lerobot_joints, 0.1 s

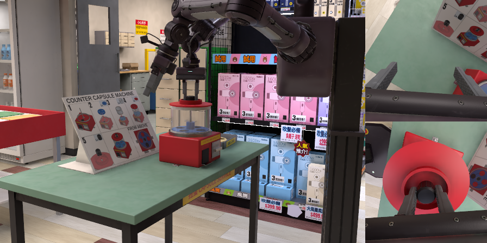R joints 132 0 -127 94 -50 39 -94, 469 25 252, 0 0 -100, 99 14 0, 33. L joints 129 61 -117 111 -77 -2 -32, 533 309 304, 41 7 -91, 17 -98 0, 106. Torso joints 719. Base. Camera 66 1577 420, 27 -95 -16, -96 -27 1
{"right_j1.pos": 131.9, "right_j2.pos": -0.2, "right_j3.pos": -127.2, "right_j4.pos": 94.1, "right_j5.pos": -50.1, "right_j6.pos": 39.2, "right_j7.pos": -93.8, "right_grip.pos": 30, "left_j1.pos": 129.4, "left_j2.pos": 61.3, "left_j3.pos": -117.5, "left_j4.pos": 111.5, "left_j5.pos": -76.9, "left_j6.pos": -1.5, "left_j7.pos": -32.2, "left_grip.pos": 96, "t1.pos": 718.5, "forward.pos": 0.0, "left.pos": 0.0, "turn_left.pos": 0.0}

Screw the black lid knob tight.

{"right_j1.pos": 128.3, "right_j2.pos": 2.0, "right_j3.pos": -122.5, "right_j4.pos": 93.3, "right_j5.pos": -57.1, "right_j6.pos": 36.0, "right_j7.pos": -70.3, "right_grip.pos": 18, "left_j1.pos": 129.4, "left_j2.pos": 61.4, "left_j3.pos": -117.5, "left_j4.pos": 111.6, "left_j5.pos": -76.9, "left_j6.pos": -1.6, "left_j7.pos": -32.1, "left_grip.pos": 96, "t1.pos": 718.6, "forward.pos": -0.1, "left.pos": 0.1, "turn_left.pos": 0.0}
